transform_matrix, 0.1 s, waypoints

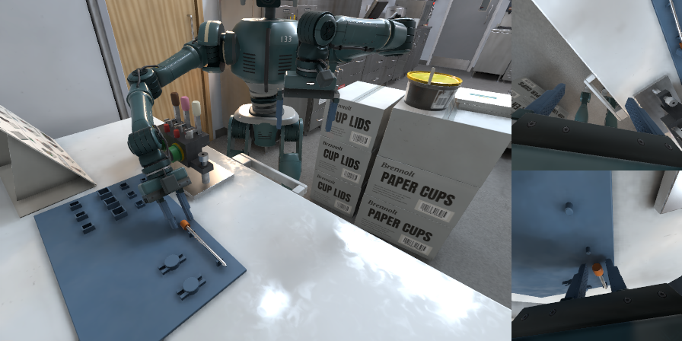R 666 -178 28, 37 43 -82, -75 66 0, 33. L 515 110 234, 0 0 -100, 0 -100 0, 110. Base. Camera 1116 35 498, -82 -6 -56, -8 100 2
right matrix: -0.543 -0.752 0.374 0.666 -0.620 0.659 0.426 -0.178 -0.566 -0.001 -0.824 0.028; gripper: 0.033
left matrix: 1.000 0.000 0.001 0.515 0.000 -1.000 0.000 0.110 0.001 0.000 -1.000 0.234; gripper: 0.110
base: 0.000 0.000 0.000

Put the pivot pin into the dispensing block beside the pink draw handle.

right matrix: -0.536 -0.755 0.378 0.665 -0.624 0.656 0.425 -0.178 -0.569 -0.008 -0.823 0.029
